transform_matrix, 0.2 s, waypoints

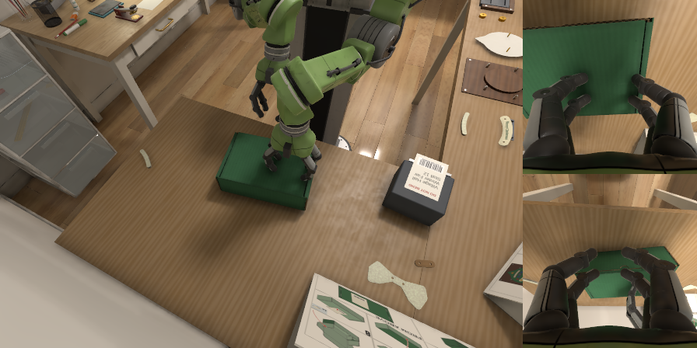R 337 -32 914, 28 1 -96, -3 100 0, 33, tips 18 -25 146, 18 24 147, -18 24 146, -18 -25 147. L 474 74 892, 0 -1 -100, -2 100 -1, 61, tips 18 38 147, 18 -39 147, -18 -38 147, -18 38 147. Base. Camera 830 180 1463, -46 -25 -85, -39 92 -6
right matrix: -0.960 -0.025 0.278 0.337 -0.024 1.000 0.009 -0.032 -0.278 0.002 -0.960 0.914; gripper: 0.033; thumb: 0.018 -0.025 0.146; index: 0.018 0.024 0.147; middle: -0.018 0.024 0.146; ring: -0.018 -0.025 0.147
left matrix: -1.000 -0.022 -0.001 0.474 -0.022 1.000 -0.006 0.074 0.001 -0.006 -1.000 0.892; gripper: 0.061; thumb: 0.018 0.038 0.147; index: 0.018 -0.039 0.147; middle: -0.018 -0.038 0.147; ring: -0.018 0.038 0.147
base: 0.000 0.000 0.000

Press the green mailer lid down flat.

right matrix: -0.961 -0.025 0.277 0.337 -0.024 1.000 0.009 -0.032 -0.277 0.002 -0.961 0.914; index: 0.018 0.025 0.147; ring: -0.018 -0.023 0.146
left matrix: -1.000 -0.021 0.000 0.474 -0.021 1.000 -0.003 0.073 0.000 -0.003 -1.000 0.882; thumb: 0.018 0.039 0.147
